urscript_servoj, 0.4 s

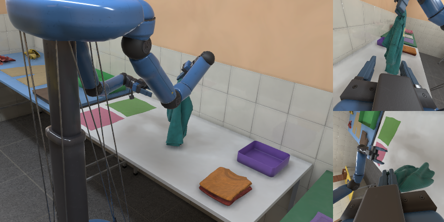R joints -3 33 90 53 -110 -9, 592 -27 394, -1 74 -67, 59 -53 -61, 7. L joints 19 16 73 80 -95 -91, 564 150 266, 24 -95 -18, -97 -24 0, 69. Torso joints 800. Base. Camera -753 -1110 953, 69 60 -40, 67 -74 5
servoj([-0.0447, 0.5767, 1.5742, 0.9175, -1.9266, -0.1484]) # right
rq_move(236) # right
servoj([0.3292, 0.2879, 1.2744, 1.3882, -1.6540, -1.5961]) # left
rq_move(67) # left
set_torso([0.800])
set_base([0.000, 0.000, 0.0000])

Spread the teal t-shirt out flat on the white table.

servoj([0.2475, 0.3118, 1.2563, 1.3964, -1.6336, -1.5833]) # left
rq_move(81) # left
set_base([0.000, 0.000, -0.0002])
